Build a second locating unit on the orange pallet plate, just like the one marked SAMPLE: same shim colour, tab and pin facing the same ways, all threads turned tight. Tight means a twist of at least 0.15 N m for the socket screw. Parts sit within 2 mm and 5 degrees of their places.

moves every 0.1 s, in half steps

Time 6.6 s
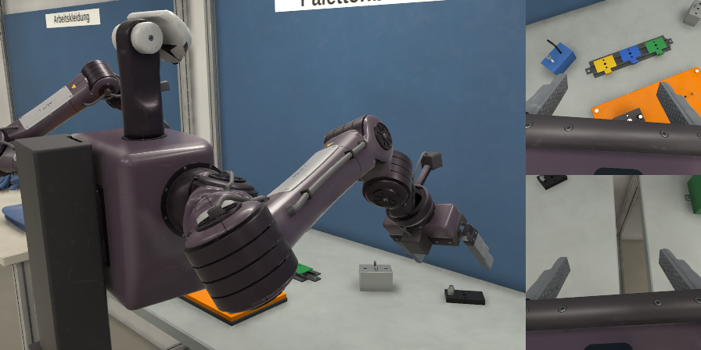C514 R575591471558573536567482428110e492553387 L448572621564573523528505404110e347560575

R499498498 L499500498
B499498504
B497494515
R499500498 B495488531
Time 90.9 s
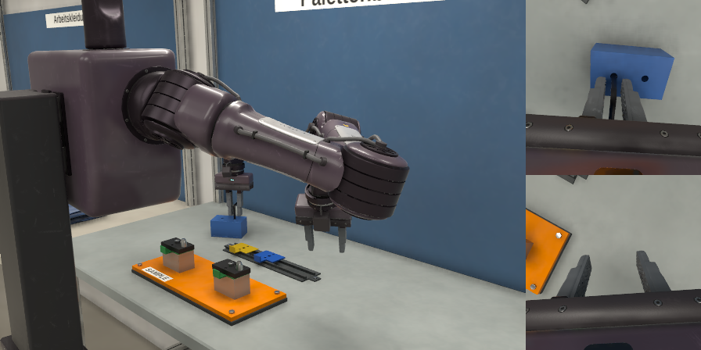C514 R531611542509592538597500476055e533549442 L476635682500600498404500528019e436541623

L496496493500500500481
hold
L496498493
hold
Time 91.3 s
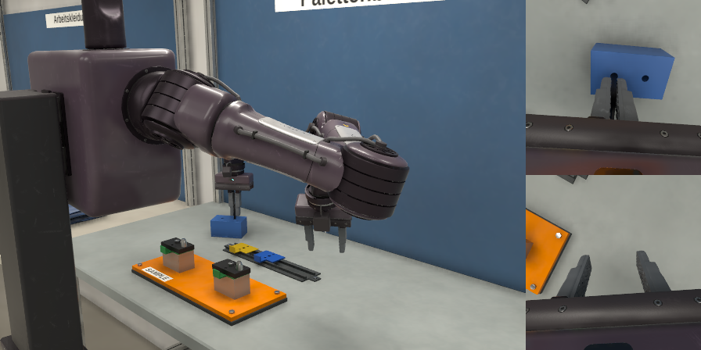C514 R531611542509592538597500475055e533549442 L476635682500600498404500528006e437542623

hold
hold
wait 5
L495498491
L495496491
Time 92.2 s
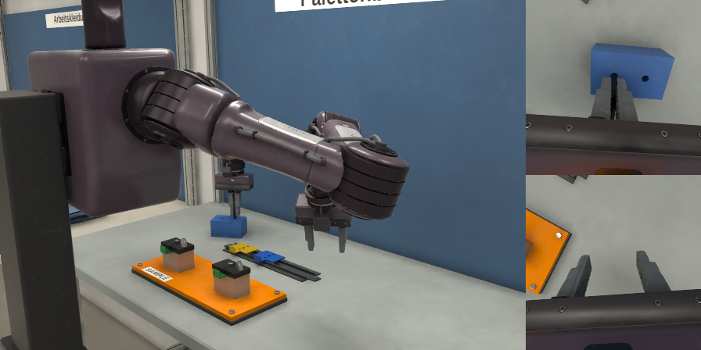C514 R531611542509592538597500475055e533549442 L476635682500600498404500528006e437542623

hold
L495496491
hold
hold
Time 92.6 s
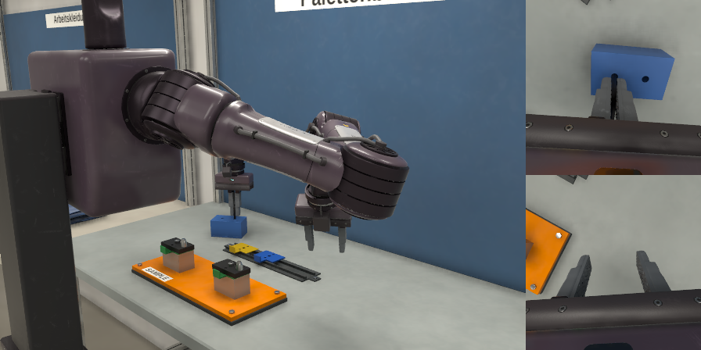C514 R531611542509592538597500475055e533549442 L476635682500600498404500528006e436541624

L493476492
L493454492
L493442492
L496440489500502500500
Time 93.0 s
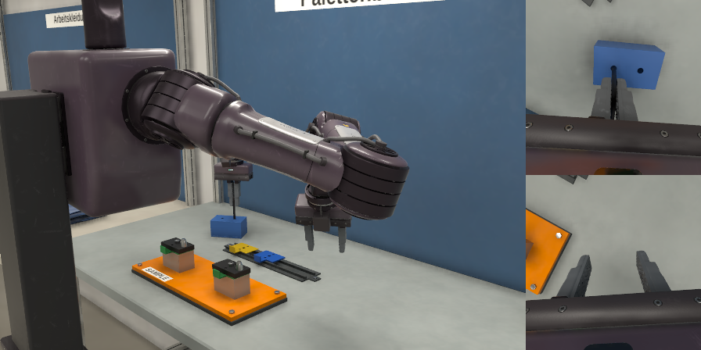C514 R531611542509592538597500476055e533549441 L476625682500600499404500528006e431535628

L497446470500508500500
L499456445500516500500e444460522
L502468421500526500500e445458517
L503482402500534500500e454464512
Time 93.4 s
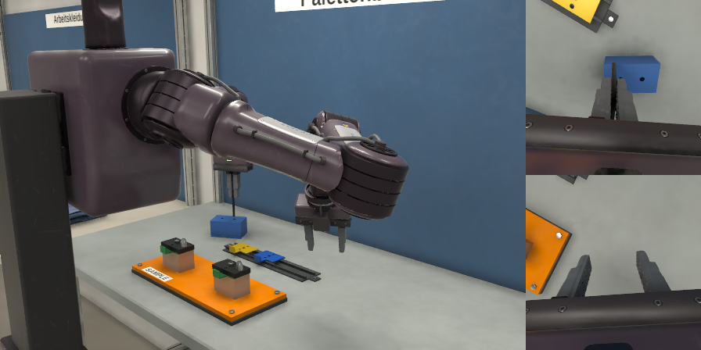C514 R531611542509592538597500475055e533549441 L476617669500600499410500543006e417526633

L503488395500538500500e466474505
L505490394498536501500e477480504
L505490394498536501500
L505490394498538501500
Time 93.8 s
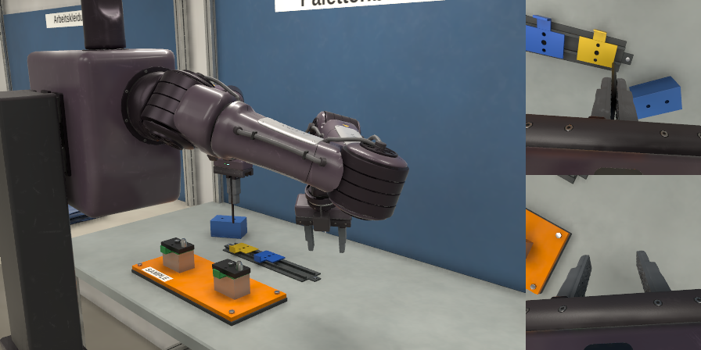C514 R531611542509592538597500475055e533549442 L478615646499600500425500566006e409521634

L504490397500536500500
L504488397499536498500e508484498
L504488397499536498500e516474496
L504488397500536500500e527480494
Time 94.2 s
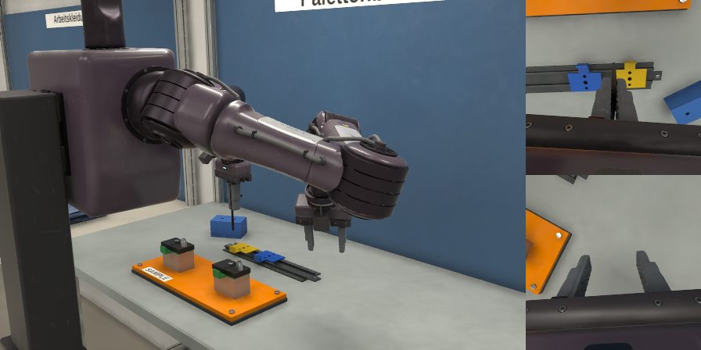C514 R531611542509592538597500475055e533549442 L478613623500600500446500584006e410518634

L503490395498536501500e531488494
L504488397498536501500
L503490400500536500500
L504490397499536498500
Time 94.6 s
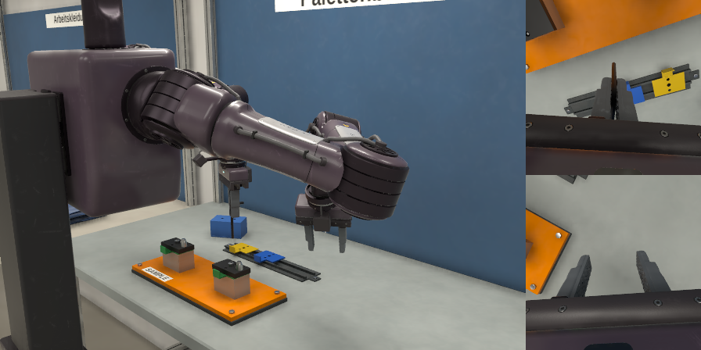C514 R531611541509592538597500475055e533549442 L480611601499600500472500596006e417516632

L504488397499536498500e557482479
L502488398500536500500e567468472
L503490400500536500500e568478469
L502494405500534500500e565492468
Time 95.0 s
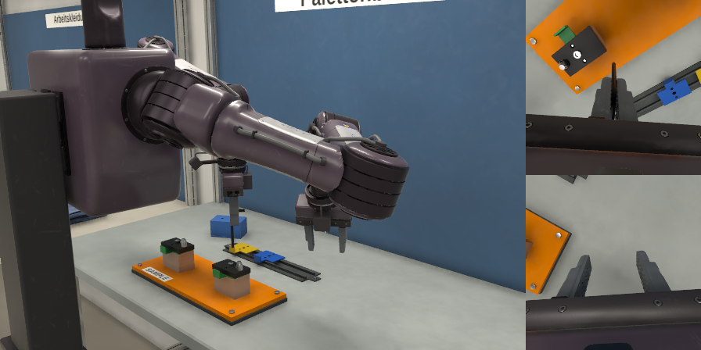C514 R531611541509592538597500475055e533548442 L481609579500600501499499600006e431511627

L501498419497528499500e554498470
L501502436497524499500
L500506454499518498500
L498510471500510500500
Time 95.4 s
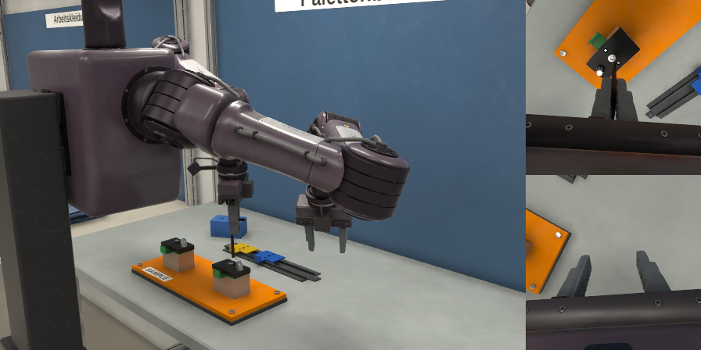C514 R532611541509592538597500475055e533549442 L481610566500600500515500599006e441511621

L497506486500504500500
hold
hold
hold
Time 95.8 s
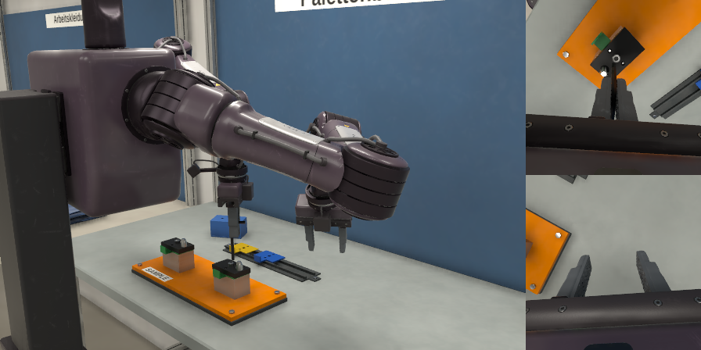C514 R532611541509592538597500476055e533549442 L481611565500600500516500599006e443512620

hold
L498500501
L500500504
L499502507
hold
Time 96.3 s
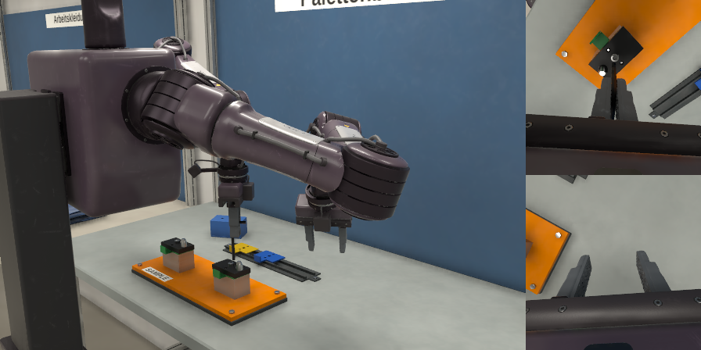C514 R532611541509592538597500476055e533549442 L482611565500600500516500599006e442512620

hold
hold
L489502501499498498500
L485506502499496498500
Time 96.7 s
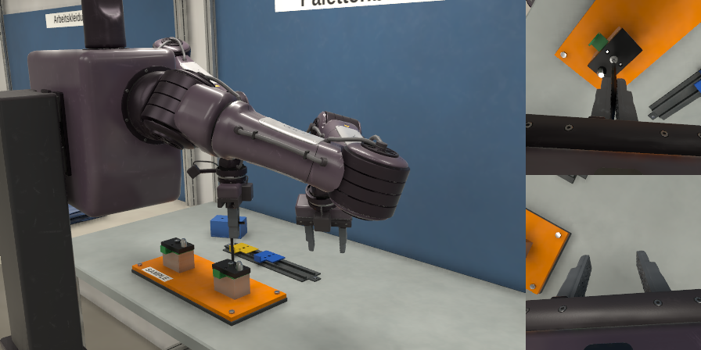C514 R532611541509592538597500475055e533549442 L481612566500600500515500599006e442512620

L488508502
L494506501
L497506499
L499506498
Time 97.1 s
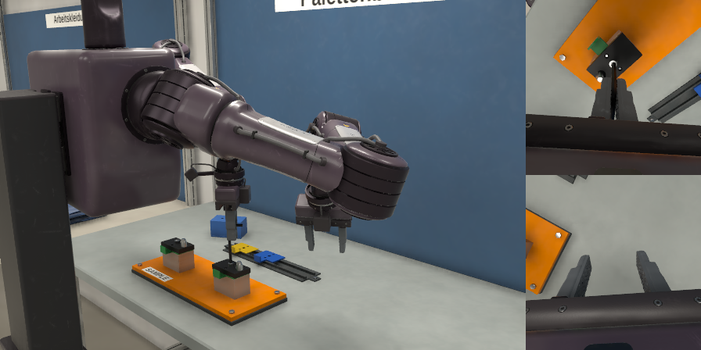C514 R531611541509592538597500475055e533549442 L480613566500600500515500599006e441513621

L497508499
L497510499
hold
hold
L498502501
